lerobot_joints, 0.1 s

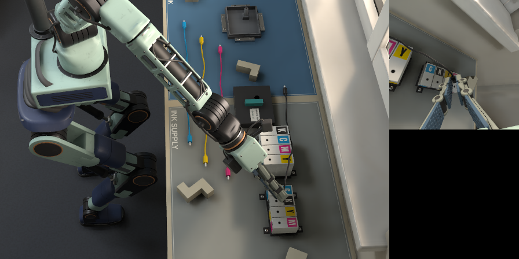R joints 69 34 22 100 -12 6 -72, 486 -524 119, 53 -44 -72, 28 -71 64, 11. Torso joints 245. Base. Camera 196 -1036 1275, 9 53 -84, 99 -16 0
{"j1.pos": 69.0, "j2.pos": 33.6, "j3.pos": 21.8, "j4.pos": 99.7, "j5.pos": -12.4, "j6.pos": 5.8, "j7.pos": -71.9, "grip.pos": 8, "t1.pos": 244.8, "forward.pos": 0.0, "left.pos": 0.0, "turn_left.pos": 0.0}

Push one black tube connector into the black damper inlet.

{"j1.pos": 84.8, "j2.pos": 37.4, "j3.pos": 38.0, "j4.pos": 98.4, "j5.pos": -4.1, "j6.pos": 11.4, "j7.pos": -74.8, "grip.pos": 0, "t1.pos": 245.1, "forward.pos": -0.1, "left.pos": 0.0, "turn_left.pos": 0.0}
